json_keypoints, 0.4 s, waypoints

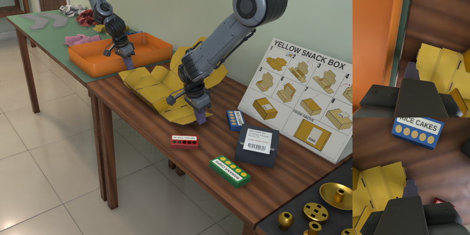R 155 -256 33, 30 1 -95, -9 -99 -4, 0. L 163 269 34, 30 -2 -95, 6 -100 4, 0. Base. Camera -537 -1030 666, 51 68 -52, 81 -58 4
{"right": {"points": [119.1, -258.1, 147.7, 155.8, -246.4, 33.6, 154.0, -266.3, 32.7]}, "left": {"points": [127.8, 271.8, 148.7, 164.0, 259.5, 34.5, 162.7, 279.5, 33.7]}, "base": [0.0, 0.0, 0.000]}

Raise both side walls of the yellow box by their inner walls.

{"right": {"points": [137.2, -261.5, 191.6, 157.5, -219.9, 80.2, 156.6, -244.0, 73.8]}, "left": {"points": [146.3, 276.4, 191.6, 164.6, 236.6, 79.4, 164.6, 255.9, 74.3]}, "base": [0.0, 0.1, 0.000]}
